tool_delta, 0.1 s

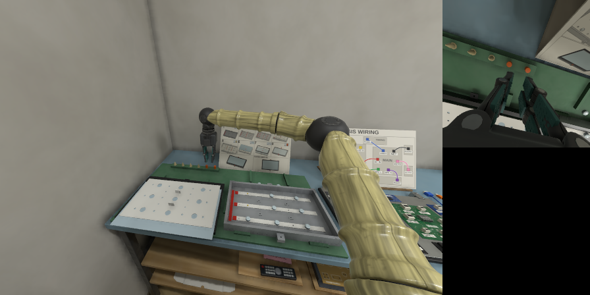R -65 427 703, 0 100 -1, 99 0 -14, 22. Base. Head -8 27. Camera 543, 0 46 89, 100 0 0

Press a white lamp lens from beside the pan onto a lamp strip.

R487552508500499500500 B500500500
